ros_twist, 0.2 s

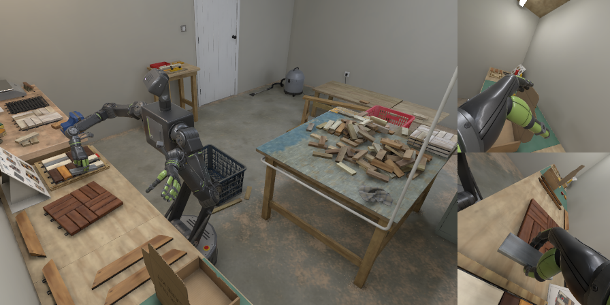R 432 -331 105, 19 4 -98, -1 100 3, 42, tips 15 18 124, 24 75 126, 7 75 125, -10 43 56, -22 41 51. L 391 500 414, 92 20 -34, 8 -94 -34, 96, tips 15 12 123, 21 -106 124, 4 -106 125, -13 -107 122, -28 -104 102. Base. Camera 770 1291 1126, -58 -61 -54, -73 68 1

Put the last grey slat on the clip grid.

right_twist: {linear: {x: -0.120, y: -0.262, z: 0.001}, angular: {x: -0.10, y: 0.38, z: -0.04}}
right_gripper: {position: 0.027}
right_thumb: {thumb_x: 0.000, thumb_y: 0.000, thumb_z: 0.000}
right_index: {index_x: 0.000, index_y: 0.000, index_z: 0.000}
right_middle: {middle_x: 0.000, middle_y: 0.000, middle_z: 0.000}
right_ring: {ring_x: 0.000, ring_y: 0.000, ring_z: 0.000}
right_little: {little_x: 0.000, little_y: 0.000, little_z: 0.000}
left_twist: {linear: {x: 0.000, y: 0.000, z: 0.000}, angular: {x: 0.00, y: 0.00, z: 0.00}}
left_gripper: {position: 0.096}
left_thumb: {thumb_x: 0.000, thumb_y: 0.000, thumb_z: 0.000}
left_index: {index_x: 0.000, index_y: 0.000, index_z: 0.000}
left_middle: {middle_x: 0.000, middle_y: 0.000, middle_z: 0.000}
left_ring: {ring_x: 0.000, ring_y: 0.000, ring_z: 0.000}
left_little: {little_x: 0.000, little_y: 0.000, little_z: 0.000}
cmd_vel: {linear: {x: 0.000, y: 0.000}, angular: {z: 0.00}}
